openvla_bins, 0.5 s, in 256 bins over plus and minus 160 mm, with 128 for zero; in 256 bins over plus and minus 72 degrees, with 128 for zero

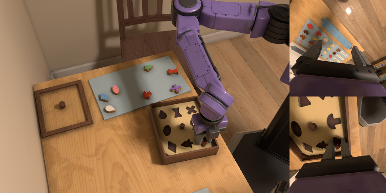R 188 135 961, 0 60 80, 98 -17 13, 23. L 318 255 643, 0 61 80, 80 47 -36, 94. Base. Camera 1694, 0 -61 -80

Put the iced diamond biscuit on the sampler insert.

102 98 113 128 128 128 94 128 128 128 128 128 128 255 128 128 128
